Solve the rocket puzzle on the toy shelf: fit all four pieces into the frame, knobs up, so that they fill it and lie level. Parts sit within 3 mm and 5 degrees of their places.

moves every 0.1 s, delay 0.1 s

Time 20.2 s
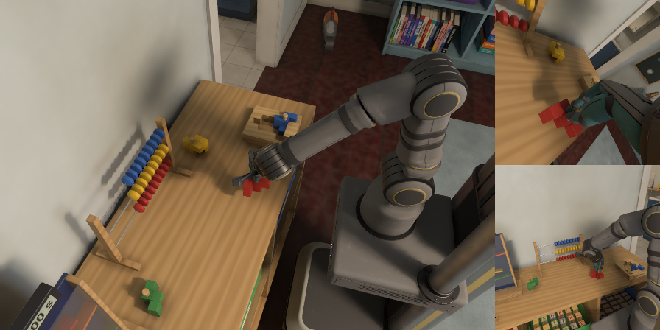C553 R505697394500600500478500597001t514530605i520540605m505548606e575606372

R515480539500462499500
R515490542500462499500
R514495541500463500500i500500499
R513498539500464501500
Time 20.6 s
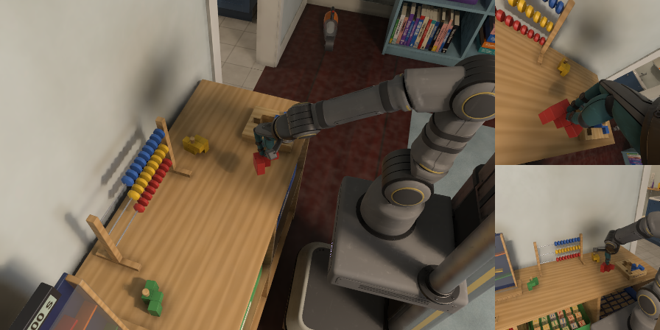C553 R510690409501600499434501576001t513530605i520540605m505548606e594606371

R513499538501466501500
R513499537501468500500
R513499539501467500500e516510541
R514500541501465500500e517516550
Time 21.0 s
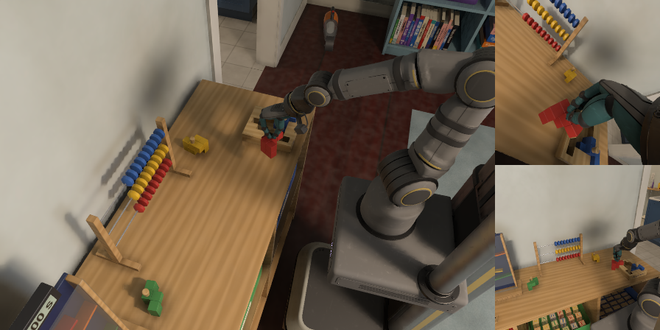C553 R515689422500600499408500540002t513530605i520540604m505548606e602608380

R516502545501466500500e519524556
R518505548501470499500
R517511543500479499500
R512516532500489499500
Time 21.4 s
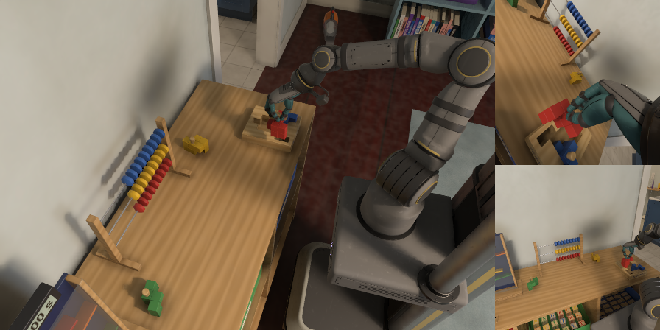C553 R521690439499600500400499499001t513530605i520540604m505548606e609616400

R506519518
R502520508
R501516502
R500509500
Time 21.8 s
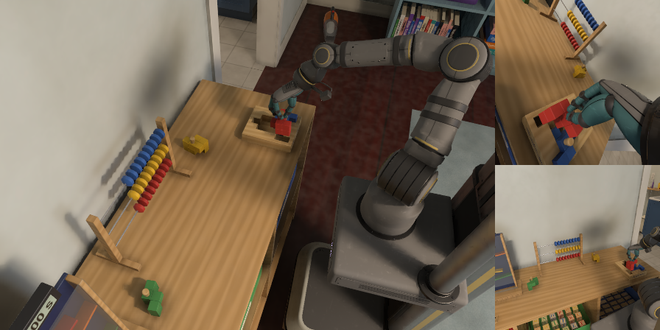C553 R523697446500600499400500493002t513530605i520540604m505548606e610622410

hold
hold
hold
R500500500501500501500t498506498
R500501500501500503500
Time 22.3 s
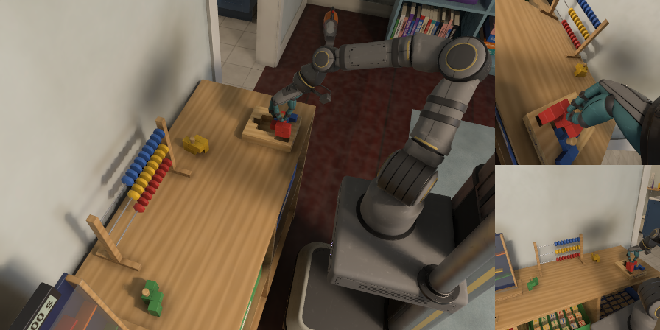C553 R524699446500600500400500493002t513530605i520540604m505548606e610623410

R501502501501500504500
R501503501501500505500
R501504500
R500505500500500502500
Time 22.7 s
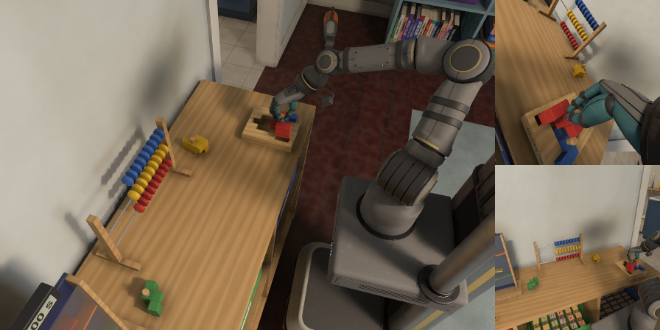C553 R524700446495600501400495493002t513530605i520540604m505548606e613624411

R500506500
R499506500
R499505500
R499505500
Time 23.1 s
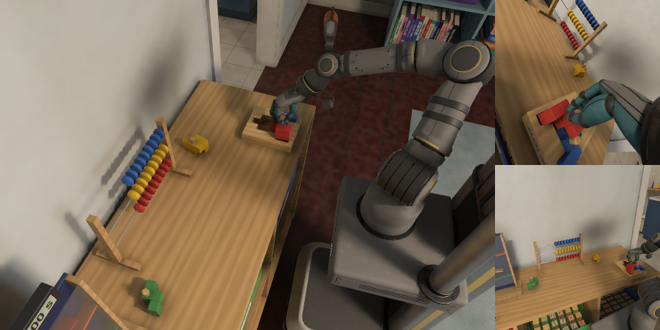C553 R524702446494600501400494493002t513530605i520540604m505548606e614626412

R500504500
R500504500
R499504500
R499505500
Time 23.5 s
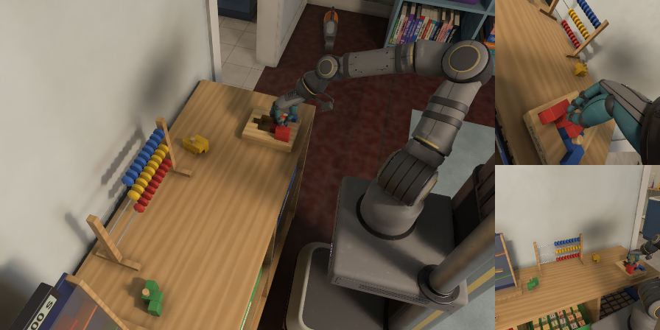C553 R524704446494600501400494493002t513530605i520540604m505548606e614626412

R499506500
R499506500
R499506500
R500506500
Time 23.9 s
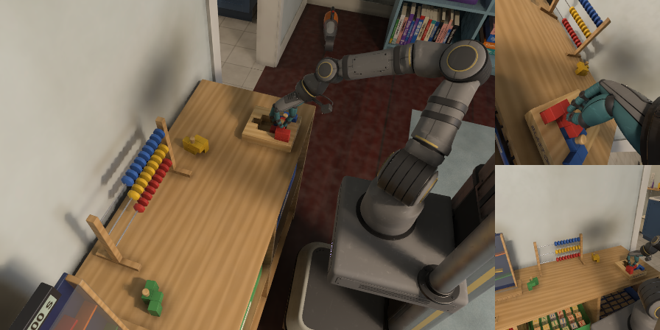C553 R524706446494600501400494493002t513530605i520540604m505548606e613627413

R500506500
R499507500
R499507500
R499506500
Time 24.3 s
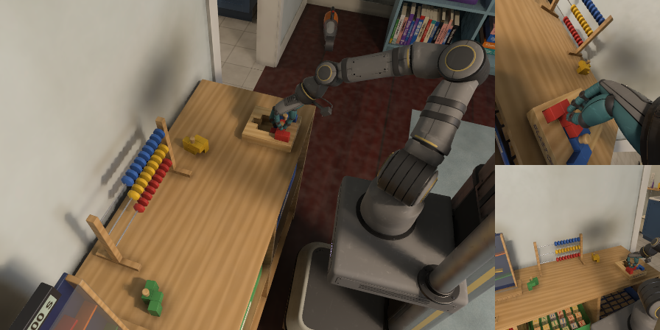C553 R524708446494600501400494493002t513530605i520540604m505548606e613628414

R499504500
hold
R500501500
hold
hold
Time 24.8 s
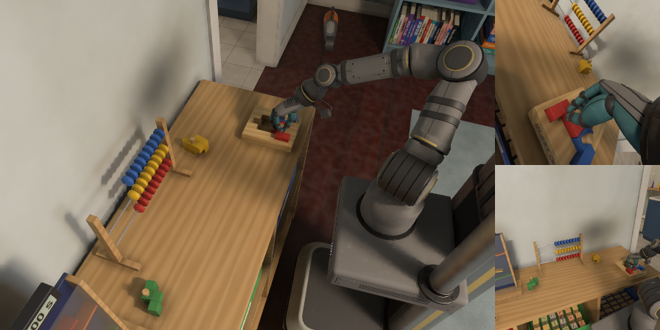C553 R524710446494600501400494493002t513530605i520540604m505548606e613629415

hold
hold
R499501500
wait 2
Rt498504499m500495498
Rt499501499m500498499
Rt500499500i500501500m500501500
Rt500499500i500502500m500502500
Rt500498500i500503500m500503500
Rt500497500i500503500m500503500
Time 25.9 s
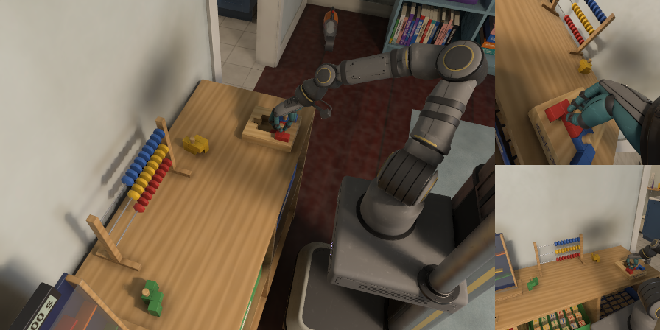C553 R524710446494600501400494493004t513528605i520541604m505549605e613629415

Rt500494500i501508501m500507501
Rt500490500i501516501m500513500
Rt500493500m501513500
Ri500511501m501506500
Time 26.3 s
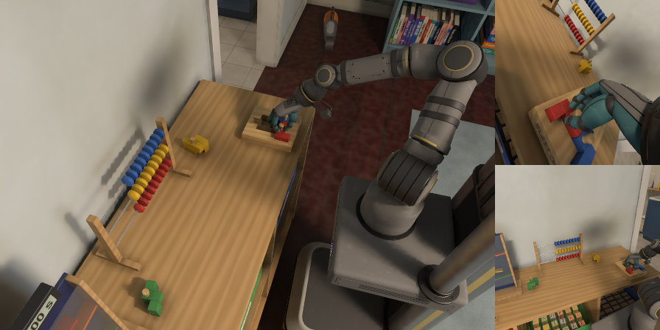C553 R524710446494600501400494493021t513521605i520552605m505558606e613629415

Rm501500500
hold
hold
hold
R499492500
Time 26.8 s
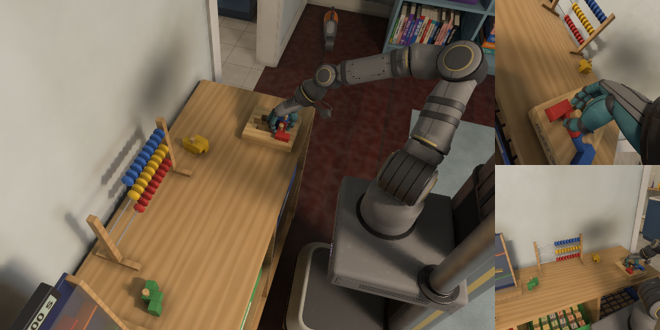C553 R524710446494600501400494493028t513519605i520559605m506560605e613629415

R496483499
R486473498
R474469495
R457474493500500499500
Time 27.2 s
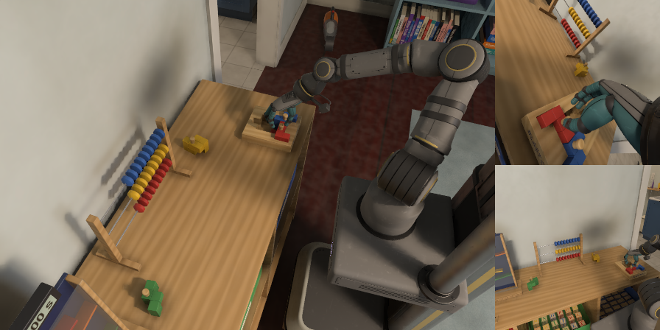C553 R521703445494600501400494494028t513519605i520559605m506560605e612627414

R445483491500499498500
R437492490
R435497489500499499500
R435499489500499499500
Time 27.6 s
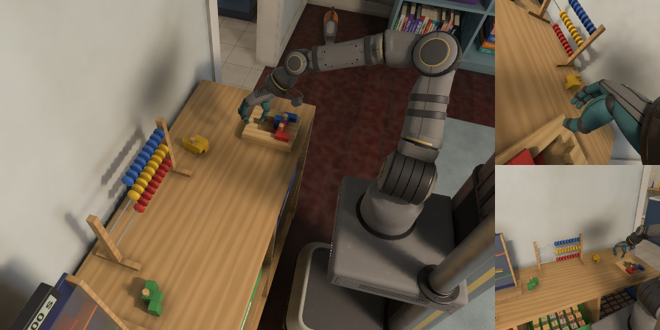C553 R501697442496600501400496492028t513519605i520559605m506560605e597623416

R435500488500499498500
R435501489500499498500
R436503489500499499500
R441509490500499499500
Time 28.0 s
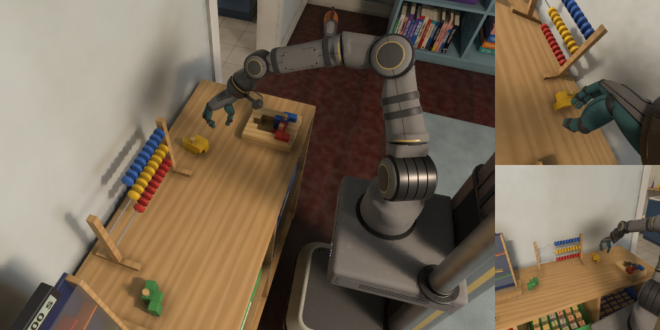C553 R476697438499600500400499491028t513519605i520559605m506560605e576626419

R450516492
R466521495
R482520498501500500500
R494514500
